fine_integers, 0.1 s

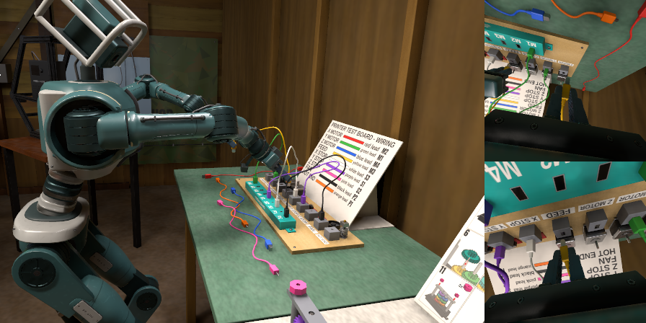R 650 57 86, 71 -1 -71, 0 100 -2, 13. L 498 257 167, 70 0 -71, 0 100 0, 13. Base. Camera 169 -1109 467, 25 93 -25, 97 -25 3
64969,5657,8645,-116,23533,-160,1303,49782,25748,16725,16,23602,-10,1299,0,0,0

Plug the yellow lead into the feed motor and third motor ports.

65038,5738,7847,20,23559,-22,0,49778,25736,16730,19,23603,-12,0,0,-2,0
